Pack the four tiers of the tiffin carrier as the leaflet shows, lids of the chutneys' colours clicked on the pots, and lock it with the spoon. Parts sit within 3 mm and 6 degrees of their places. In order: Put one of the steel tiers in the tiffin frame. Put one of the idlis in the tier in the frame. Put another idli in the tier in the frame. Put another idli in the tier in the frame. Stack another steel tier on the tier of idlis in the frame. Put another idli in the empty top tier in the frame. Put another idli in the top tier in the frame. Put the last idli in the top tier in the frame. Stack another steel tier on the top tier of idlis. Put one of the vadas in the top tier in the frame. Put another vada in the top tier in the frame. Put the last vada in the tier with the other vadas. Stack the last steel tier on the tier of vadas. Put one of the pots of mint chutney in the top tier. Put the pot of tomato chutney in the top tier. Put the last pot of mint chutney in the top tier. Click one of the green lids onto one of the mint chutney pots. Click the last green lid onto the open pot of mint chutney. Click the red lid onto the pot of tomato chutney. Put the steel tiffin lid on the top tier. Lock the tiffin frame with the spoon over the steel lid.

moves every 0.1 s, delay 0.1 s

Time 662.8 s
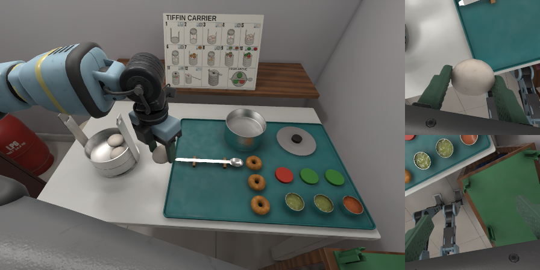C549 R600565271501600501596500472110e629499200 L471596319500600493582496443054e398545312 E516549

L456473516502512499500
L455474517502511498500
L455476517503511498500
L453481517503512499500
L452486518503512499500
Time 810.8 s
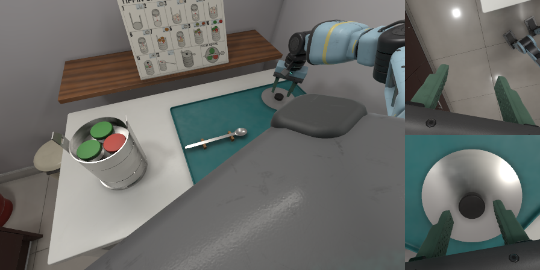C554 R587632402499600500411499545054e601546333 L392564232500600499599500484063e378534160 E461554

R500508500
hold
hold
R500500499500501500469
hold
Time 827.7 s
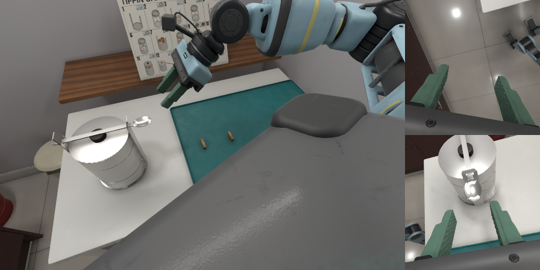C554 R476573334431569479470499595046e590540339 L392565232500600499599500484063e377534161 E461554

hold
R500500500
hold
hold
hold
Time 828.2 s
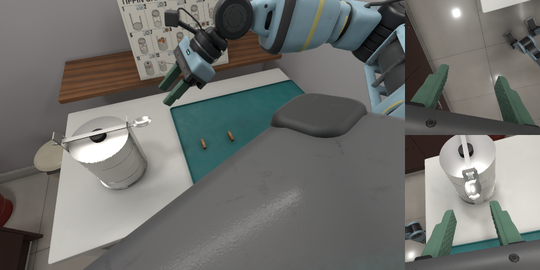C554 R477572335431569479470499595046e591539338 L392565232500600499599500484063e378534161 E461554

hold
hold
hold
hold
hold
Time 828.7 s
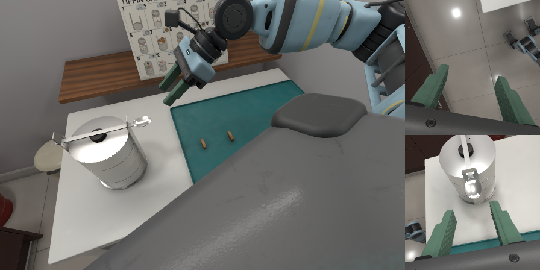C554 R477572335431569479470499595046e591539338 L392565232500600499599500484063e378534161 E461554

done
